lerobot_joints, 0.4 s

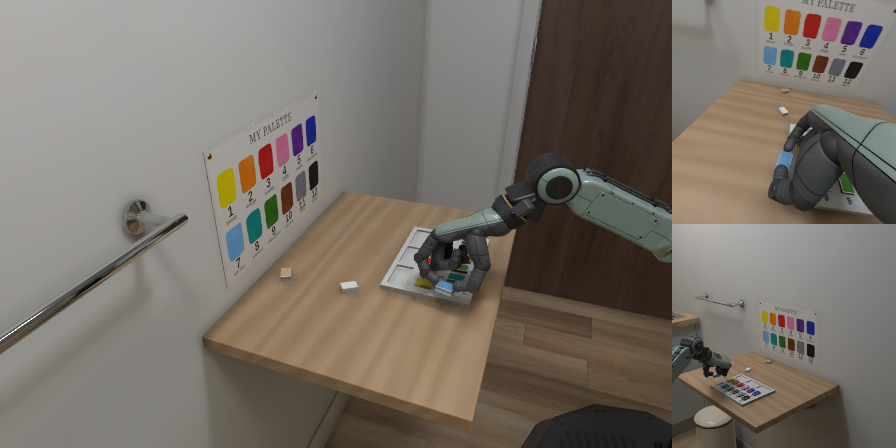R joints -7 -12 128 1 -72 39, 512 93 845, 16 41 -90, 92 -39 -1, 14, tips 23 32 129, 23 78 131, 8 54 76, -13 52 67. Torso joints 620. Base. Camera 531 823 1375, 21 -85 -48, -98 -22 -3
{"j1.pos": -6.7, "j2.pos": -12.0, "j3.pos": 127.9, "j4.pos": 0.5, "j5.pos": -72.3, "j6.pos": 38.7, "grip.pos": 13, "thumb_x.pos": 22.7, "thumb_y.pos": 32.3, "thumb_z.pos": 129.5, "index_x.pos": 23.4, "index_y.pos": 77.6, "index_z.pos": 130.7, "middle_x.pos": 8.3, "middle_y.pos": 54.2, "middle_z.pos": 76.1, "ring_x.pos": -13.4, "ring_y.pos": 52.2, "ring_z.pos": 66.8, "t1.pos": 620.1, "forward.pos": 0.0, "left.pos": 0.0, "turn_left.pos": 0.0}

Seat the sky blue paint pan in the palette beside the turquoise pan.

{"j1.pos": 5.8, "j2.pos": -12.0, "j3.pos": 127.2, "j4.pos": 16.9, "j5.pos": -74.3, "j6.pos": 16.7, "grip.pos": 0, "thumb_x.pos": 22.2, "thumb_y.pos": 36.2, "thumb_z.pos": 127.2, "index_x.pos": 24.5, "index_y.pos": 70.6, "index_z.pos": 127.7, "middle_x.pos": 8.3, "middle_y.pos": 54.3, "middle_z.pos": 76.1, "ring_x.pos": -13.4, "ring_y.pos": 52.3, "ring_z.pos": 66.8, "t1.pos": 620.2, "forward.pos": 0.0, "left.pos": 0.0, "turn_left.pos": 0.0}
